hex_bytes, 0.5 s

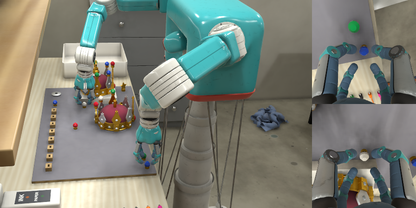R -262 766 1534, -7 98 20, -81 -18 56, 38, tips 0 -26 123, 26 0 123, 0 26 123, -26 0 123. L 11 765 1121, 0 100 0, 76 0 65, 39, tips 0 26 123, 26 0 123, 0 -26 123, -26 0 123. Base. Camera 819, 2 45 89, 100 -5 0

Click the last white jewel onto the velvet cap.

7FB8098BF800800800D4080088380079980080280079C801862800801800800800800800800B11800800800800800800800800800800800800800800800
